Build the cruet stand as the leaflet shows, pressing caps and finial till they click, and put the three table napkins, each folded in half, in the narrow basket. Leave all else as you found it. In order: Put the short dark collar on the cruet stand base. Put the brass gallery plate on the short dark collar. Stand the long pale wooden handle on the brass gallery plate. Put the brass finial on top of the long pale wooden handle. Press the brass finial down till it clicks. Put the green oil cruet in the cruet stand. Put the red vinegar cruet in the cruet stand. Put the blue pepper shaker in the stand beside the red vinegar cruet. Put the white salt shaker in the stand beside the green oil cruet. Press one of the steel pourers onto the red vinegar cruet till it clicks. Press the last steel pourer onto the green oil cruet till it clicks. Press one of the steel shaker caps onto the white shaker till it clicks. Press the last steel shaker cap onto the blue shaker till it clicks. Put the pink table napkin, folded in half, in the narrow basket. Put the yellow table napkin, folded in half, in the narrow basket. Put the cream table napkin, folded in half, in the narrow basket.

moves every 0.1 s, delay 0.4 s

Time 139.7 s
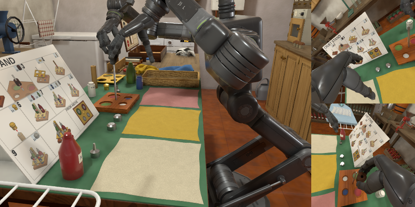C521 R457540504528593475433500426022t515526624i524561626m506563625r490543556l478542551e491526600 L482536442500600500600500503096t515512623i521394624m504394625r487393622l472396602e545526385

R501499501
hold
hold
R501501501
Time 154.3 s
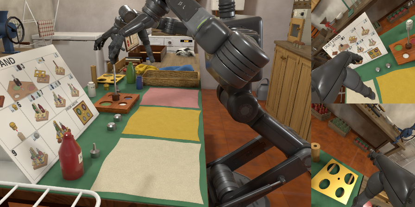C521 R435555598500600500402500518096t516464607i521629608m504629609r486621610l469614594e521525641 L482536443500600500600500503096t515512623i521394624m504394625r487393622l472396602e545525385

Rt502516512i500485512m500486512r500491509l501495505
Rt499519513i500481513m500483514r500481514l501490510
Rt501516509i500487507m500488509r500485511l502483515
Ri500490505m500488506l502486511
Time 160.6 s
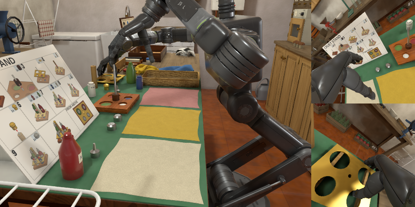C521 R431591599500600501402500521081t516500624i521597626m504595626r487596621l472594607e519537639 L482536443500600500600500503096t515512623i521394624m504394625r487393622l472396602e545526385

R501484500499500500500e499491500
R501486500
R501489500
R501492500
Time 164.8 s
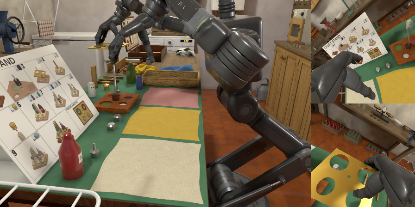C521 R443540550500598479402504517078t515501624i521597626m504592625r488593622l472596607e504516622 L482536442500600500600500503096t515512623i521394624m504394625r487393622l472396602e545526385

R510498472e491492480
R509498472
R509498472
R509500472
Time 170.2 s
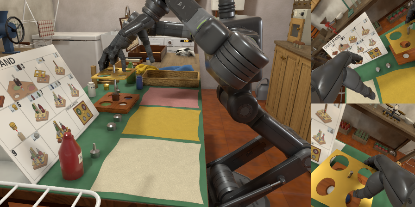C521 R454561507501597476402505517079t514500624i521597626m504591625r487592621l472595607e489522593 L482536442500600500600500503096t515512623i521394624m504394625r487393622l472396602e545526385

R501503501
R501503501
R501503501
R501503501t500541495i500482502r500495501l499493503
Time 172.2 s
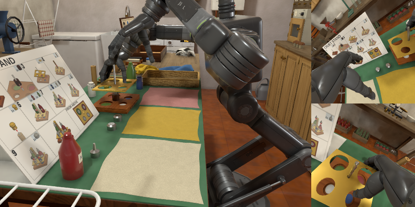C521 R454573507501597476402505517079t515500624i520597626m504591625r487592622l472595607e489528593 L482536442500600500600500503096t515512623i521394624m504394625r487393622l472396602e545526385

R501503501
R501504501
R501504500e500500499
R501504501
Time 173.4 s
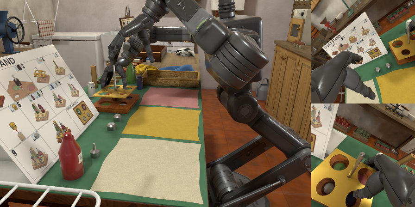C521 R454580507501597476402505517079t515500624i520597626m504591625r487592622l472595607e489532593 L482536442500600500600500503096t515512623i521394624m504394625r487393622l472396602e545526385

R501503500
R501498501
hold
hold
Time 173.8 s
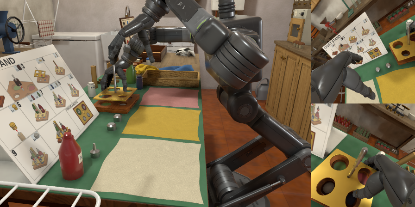C521 R454583507501597476402505517079t515500624i520597626m504591625r487592622l472595607e489533593 L482536442500600500600500503096t515512623i521394624m504394625r487393622l472396602e545526385

Rm501492500r501497501l500492503
hold
Rr501495500
Rt499538496i500483502r500495500l500494502
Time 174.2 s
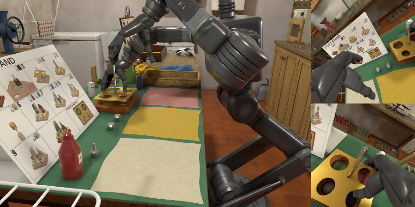C521 R454583507501597475402505516079t514500624i520597626m504591625r487592621l472595607e489533594 L482536442500600500600500503096t515512623i521394624m504394625r487393622l472396602e545526385

R501499500500500501500t499519500i500492501m501496500r500498500l500496501
Rt499500500i500501500m500501500r500501500l500501500
Rt500499500r500502500
Rt500499500i500502500m500502500r500502500
Rt500499500i500501500m500502500r500503500l500501500
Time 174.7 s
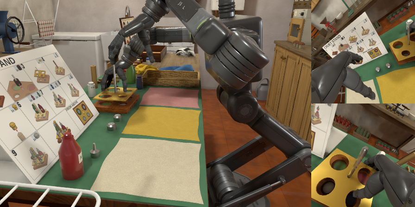C521 R454583507501597476402505517079t515500624i520597626m504591625r487592622l472595607e489533594 L482536442500600500600500503096t515512623i521394624m504394625r487393622l472396602e545526385

Rt500498500i500502500m500504500r500504500l500502499
Rt501492499i501504499m500511500r500509500l500507496
Rt501490499i501505499m500512500r500510500l500508496
Rt501493499i501505498
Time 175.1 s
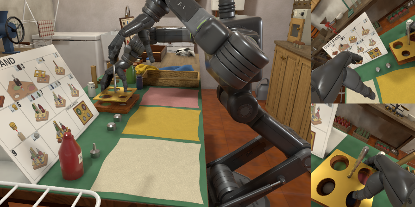C521 R454583507500597476401504517084t514497624i520600626m504593626r487594622l472597606e489533593 L482536442500600500600500503096t515512623i521394624m504394625r487393622l472396602e545526385

Ri500503499
Ri500502499l500501500
hold
hold
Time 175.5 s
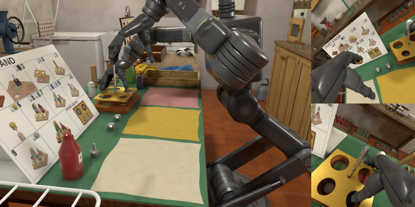C521 R454583506500597476401504516096t515489623i521604625m504604626r487605622l472603603e489534593 L482536442500600500600500503096t515512623i521394624m504394625r487393622l472396602e545526385

hold
hold
hold
hold
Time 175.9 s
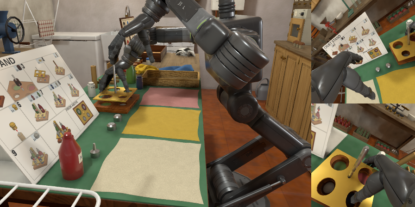C521 R454583507500597476401504516096t515487623i521606624m504606626r487606622l472604603e489534593 L482536442500600500600500503096t515512623i521394624m504394625r487393622l472396602e545526385

hold
R501493502
R501486503
R500476505500500499500
R499467507
R498460510
R497458513e503478508
R495460515e504478509
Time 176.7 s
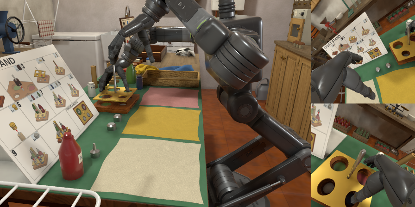C521 R454580507500597476401504517096t515487623i521606624m504606626r487606622l472603603e489532594 L482536442500600500600500503096t515512623i521394624m504394625r487393622l472396602e545526385

R492466517501499500500t500504501i500497501m500497499r501497500l500499501e505481510
R489475519502497500500
R486484522503496501500t500506502i500493502m500498500r500498500l500498501
R485491524504495501500i500496501m500499500r500496500l500497502
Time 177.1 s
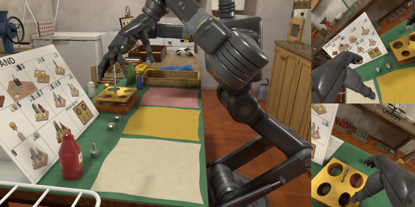C521 R453564511501597476402505517096t515487623i521606624m504606626r487606622l472603603e490524597 L482536442500600500600500503096t515512623i521394624m504394625r487393622l472396602e545526385

R484495525505495501500t500509502i500495502m500497501r500493500l500495503
R483496525505495501500t499502500i500498500m500497500r500499500l500501499
R483496525505494502500t499502499i500496499m500493500r500496500l500499501
R483496525505494502500t500500499i500494499m500495500r500496500l500499501
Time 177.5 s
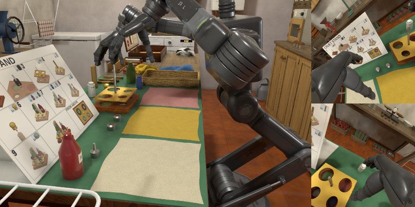C521 R448554519501598479401504513096t515491624i521602625m504603625r488603622l472602604e492519602 L482536442500600500600500503096t515512623i521394624m504394625r487393622l472396602e545526385

R484497525505495501500t500505499i500495498m500493500r500493500l500496502
R484497525504495501500i500498499m500495500l500493503e505497509
R484498525504494501500t500506500i500495500m500493500r500496500
R484500524503494501500t500506500i500494500m500495500r500496500l500494502
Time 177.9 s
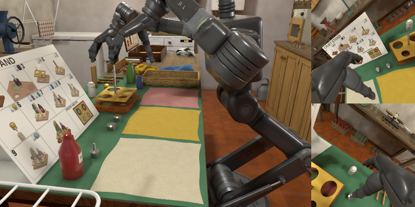C521 R440552530501599486400502505087t515497625i521597627m504599625r488599622l472600604e495518608 L482536442500600500600500503096t515512623i521394624m504394625r487393622l472396602e545526385

R485503524503494501500t500506500i500494500m500493500r500493500l500495501
R485504525503493501500t500505500i500495500r500496500l499497500
R485504524503493501500t500505500i500494500m500495500r500494500l499500499
R487503522502494500500t500505500i500494500m500495500r500495500l499502499
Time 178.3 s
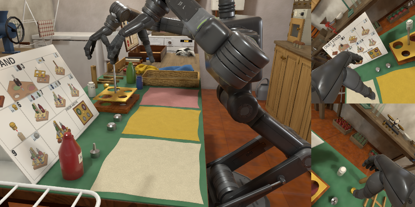C521 R433551540501600493400501496075t515502624i521591625m504592625r488592622l473591609e497518612 L482536442500600500600500503096t515512623i521394624m504394625r487393622l472396602e545526385

R489503519502495500500t500505500i500495500m500495500r500495500l499500498
R492502514501496501500t500504500i500496500m500495500r500495500l499497498
R495501509t500505500m500496500r500496500l499508498
R498500505500499500500t500509500i500496500l499503499
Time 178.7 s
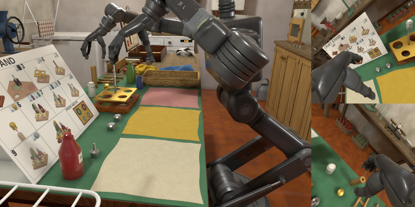C521 R425553550500600498401500486061t515508624i521584625m504585625r488586622l473583611e499520616 L482536442500600500600500503096t515512623i521394624m504394625r487393622l472396602e545526385

R500499502t500501500i500499500l500498500
Rt500507500i500496500m500497500l500493500
Rt500498500i500501500m500499500
Rt500498500
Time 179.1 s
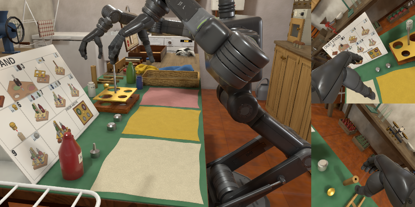C521 R421555557500600500402500480049t515514624i521578625m504579625r488579622l473583610e499522617 L482536442500600500600500503096t515512623i521394624m504394625r487393622l472396602e545526385

Rt500493500i501507501m500503500r500498499l500499500
Rt500487501i501515502m500510501r500485494l501493499
Rt500478500i502519501m501520501r501467476l504475492
Rt500476499i502522498m502525500r502465457l506461472
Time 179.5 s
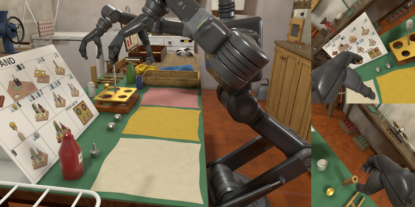C521 R421555557501600500402501480042t515519624i521575625m504576625r488578622l472580609e499522617 L482536442500600500600500503096t515512623i521394624m504394625r487393622l472396602e545526385

Rt500482498i502515497m502520499r502479455l505469458
Rr501493473l502485463
Rr501500488l500499480
Rr500501496l500500492
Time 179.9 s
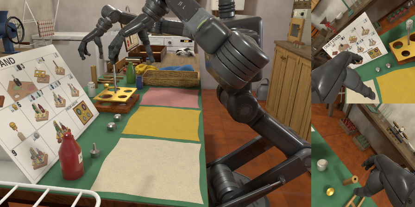C521 R421555557501600500402501480077t515501625i522594627m504591627r489552606l475562605e499522617 L482536442500600500600500503096t515512623i521394624m504394625r487393622l472396602e545526385

Rr500501496l500500496
hold
Rr500500499
hold
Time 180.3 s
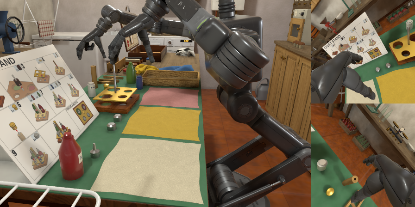C521 R421555557501600500402500480096t515488623i524605624m506606625r490539569l478539563e499522617 L482536442500600500600500503096t515512623i521394624m504394625r487393622l472396602e545526385

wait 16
R501500501t500501500m500499500
R501501501t500504501i500497501m500496500
R501502501t500503501
R501503501t500506501i500494501m500498500
R501504500t500503501i500496501
R501505500t500510502i500496501m500497500r500500499l501500499
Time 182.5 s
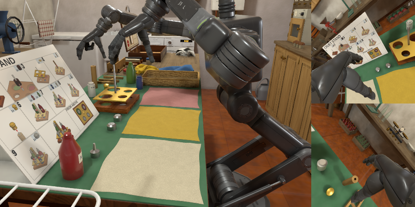C521 R421555557501600500402501480096t515488623i524605624m506606625r490540566l478539560e499522617 L482536442500600500600500503096t515512623i521394624m504394625r487393622l472396602e545526385

R501506501501500501500t500502500i500498500m500498500r500501500l501500500
R501506501t500503500i500496500m500493500r500500501e500499500
R501505500t500501499m500495500r500500501
R500504500t500505500i500495500m500493500
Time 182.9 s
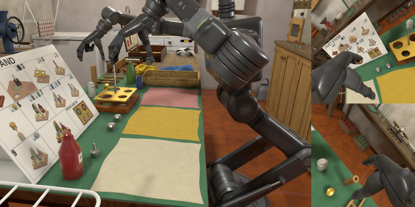C521 R421557557500600500402500480093t515494625i524600626m506603625r490540566l478539560e499523618 L482536442500600500600500503096t515512623i521394624m504394625r487393622l472396602e545526385

R501506501t500503500i500497500m500495500
R501506501t500505500i500495500m500493500
R501506501t500503500i500492500
R501506501t500505500i500495500m500493500
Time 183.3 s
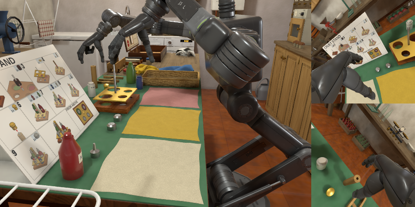C521 R421559557500600501402500480082t515499625i524595626m506596625r490540566l479539560e500523618 L482536442500600500600500503096t515512623i521394624m504394625r487393622l472396602e545525385

R501507501t500509500i500492500
R501508500t500510500m500493500
R501508500t500509500
R501508501t500503500i500496500m500495500
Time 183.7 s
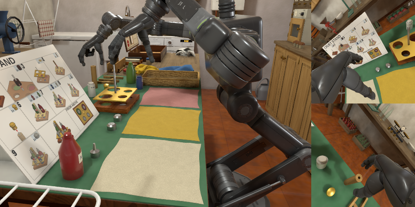C521 R421563557500600501402500480070t515504625i523587626m506589625r490540566l479539560e500524618 L482536442500600500600500503096t515512623i521394624m504394625r487393622l472396602e545525385

R501507501t500502500i500495500m500495500
R501506501t500503500m500495500
R501505500i500495500m500495500
R501503500t500504500m500496500
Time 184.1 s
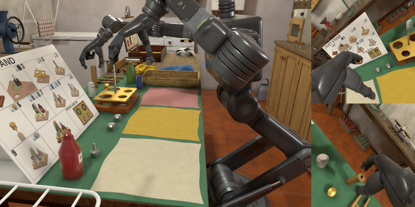C521 R421566557500600501402500480053t515514625i523581626m506582625r490540566l479539560e500526618 L482536442500600500600500503096t515512623i521394624m504394625r487393622l472396602e545525385

Rt500505499i500495499m500497499r500500499l500500499
Rt501515497i500492498m500493498r500500497l500500498
R501499501t500501500i500500499m501500500r499500500l500501500
Ri500503501r500500501l500500501
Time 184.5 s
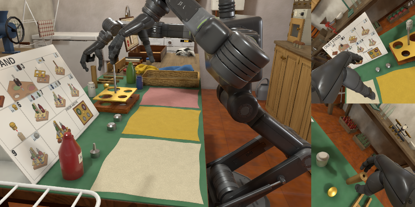C521 R421569557500600501402500480044t515517625i523576626m506576625r490540566l479539560e500528619 L482536442500600500600500503096t515512623i521394624m504394625r487393622l472396602e545525385

Ri500504501m500503501l500500501
Rt500502500i500499500m500498500
Rt500506500i500495500m500495500
hold
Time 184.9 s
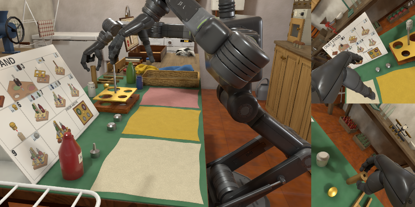C521 R421570557500600501402500480032t516525624i523571625m506572625r490540565l479539559e500528619 L482536442500600500600500503096t515512623i521394624m504394625r487393622l472396602e545525385

Rt500505500i500496500m500496500
Rt500504500i500495500m500495500
Rt500504500i500495500
Rt500504500i500495500m500495500
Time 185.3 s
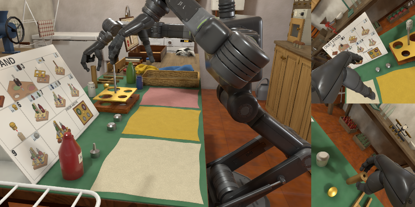C521 R421570557500600501402500480031t515525624i524571625m506570625r490540566l479539560e500528619 L482536442500600500600500503096t515512623i521394624m504394625r487393622l472396602e545525385

Rt499500500m500495500
Ri500500499m500495500
Rt500503499i500498500m499500500
Rt501511497i500496499m500499499r500500499l500500499
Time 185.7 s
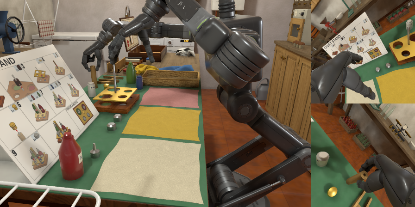C521 R421570557500600501402500480021t515529625i524565626m506565625r490540566l479539560e500528619 L482536442500600500600500503096t515512623i521394624m504394625r487393622l472396602e545525385

Rt501516496i499493499m500496498r500500497l501500497
Rt501512497i499494498m500496498
Rt502512497i499492498m500495498r500500497l501501497
Rr500500497l501500497
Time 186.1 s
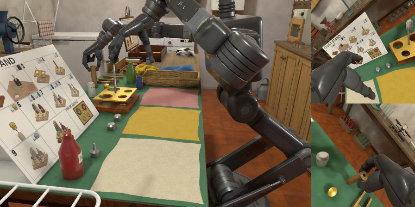C521 R421570557500600501402500480020t515528625i524564626m506562626r490540566l479539560e500528619 L482536442500600500600500503096t515512623i521394624m504394625r487393622l472396602e545525385

Rr500500497
Rt502513497m499495498r500500497l500500498
R501498501t502513496i498492497r500500497l500500498
R501494501i498491497l500500498
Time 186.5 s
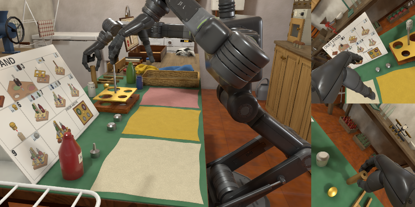C521 R421570557500600501402500480017t515531624i524564626m506562625r490540563l479540556e500528619 L482536442500600500600500503096t515512623i521394624m504394625r487393622l472396602e545525385

R501488500t502514496m500495498r500501498l500501498
R501480500
R501472500m500494498r499501499
R500466501t502514496i498490497m500495498r499501499l500501499e499483497
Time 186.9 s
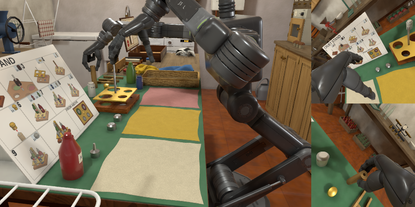C521 R421569557500600501402500480017t515531624i524564626m506562625r491540559l479539553e500528619 L482536442500600500600500503096t515512623i521394624m504394625r487393622l472396602e545525385

R501464501t502515496e499481496
R502463499e499483495
R504464495500499500500t502515495i498489497m500497499r500501499l500501499e498485493
R507467490t502516495e497485491
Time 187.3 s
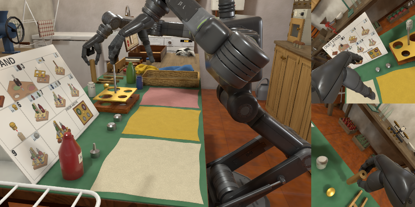C521 R421560557500600500402500480016t515531624i524564625m506560624r490541557l479540552e500525618 L482536442500600500600500503096t515512623i521394624m504394625r487393622l472396602e545525385

R509468485500498500500r500502499e497483489
R511470482500498500500i498488496
R513472479500498500500
R513473478499497500500
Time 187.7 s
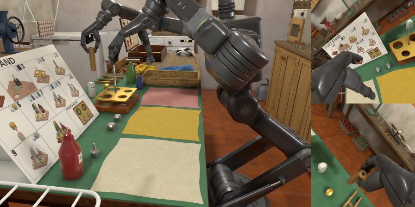C521 R422545555500600500402500479015t515532624i524565626m506560624r490542556l478542551e499517616 L482536442500600500600500503096t515512623i521394624m504394625r487393622l472396602e545526385

R513473478499497500500
R513473479500498500500
R514475478500498500500
R516478476499497500500
